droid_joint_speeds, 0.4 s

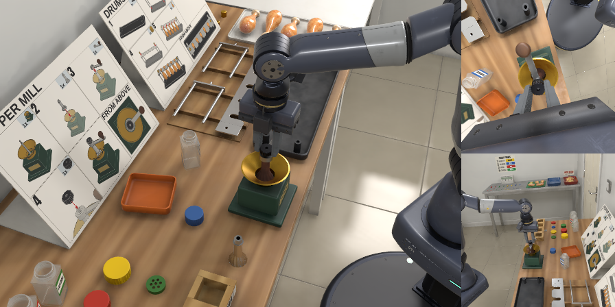R joints 44 24 77 0 80 110, 380 -309 168, 0 0 -100, -44 90 0, 26. Torso joints 440. Camera 975 278 976, -46 -54 -70, -77 64 0

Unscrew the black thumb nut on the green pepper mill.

[0.00, 0.00, 0.00, 0.00, 0.00, -2.18, 1.00, 0.000]
